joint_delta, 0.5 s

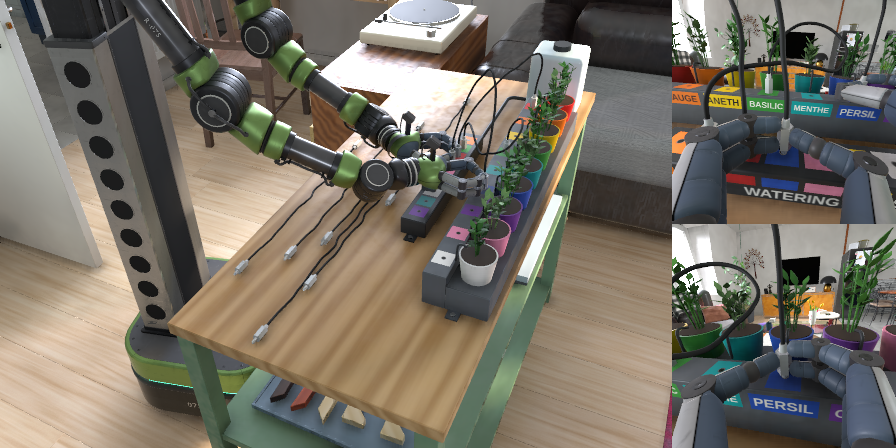R joints -4 22 43 121 -37 -40, 780 -137 901, 100 -8 -2, -8 -100 5, 7, tips 0 -12 129, 12 12 130, -12 12 130. L joints -14 17 46 119 -42 -39, 704 8 866, 98 -17 -4, -17 -98 -3, 7, tips 0 13 129, 12 -11 130, -12 -11 130. Torso joints 678. Base. Camera 771 -1249 1627, -22 76 -61, 97 23 -6

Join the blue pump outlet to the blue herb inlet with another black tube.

R500505486506497493493t500507496i500490494m500493496 L500503490502500495493t500493497i500509495m500507496 B500500500
